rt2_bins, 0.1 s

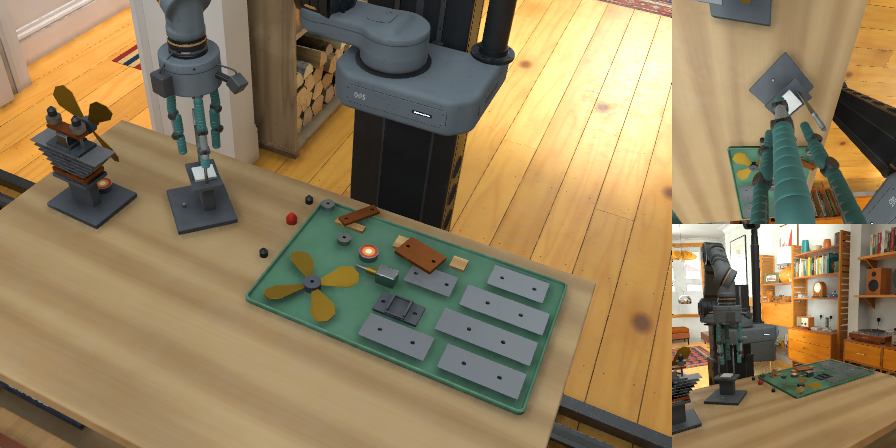R 426 -215 152, 0 0 -100, -69 -73 0, 56. Base. Camera 1233 449 899, -67 -32 -67, -45 89 3

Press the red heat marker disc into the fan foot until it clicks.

0 128 130 148 129 128 130 144 128 128 128
